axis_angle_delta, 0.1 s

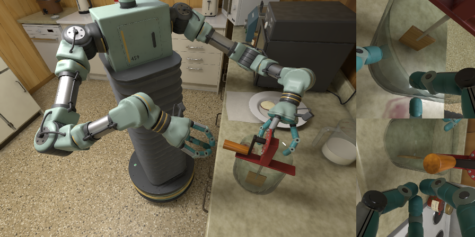R 566 -8 186, 47 64 -60, 77 2 63, 6, tips 0 -5 147, 12 7 147, -12 7 147. L 640 202 126, 32 -69 -64, -6 -69 72, 52, tips 0 1 133, 44 -26 147, -44 -25 146. Camera 822 -231 637, -64 32 -70, 50 86 -6

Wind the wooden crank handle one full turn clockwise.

right position: 0.0 0.0 0.0; gripper: 0.0; thumb: 0.0 0.1 0.0; index: -0.5 -0.3 0.0; middle: 0.5 -0.3 0.0
left position: 0.0 -0.1 0.0; rotation: -0.74 0.18 -0.65 0.2; gripper: 5.8; thumb: 0.0 -1.4 -0.8; index: -0.3 0.1 0.0; middle: 0.1 0.0 0.0
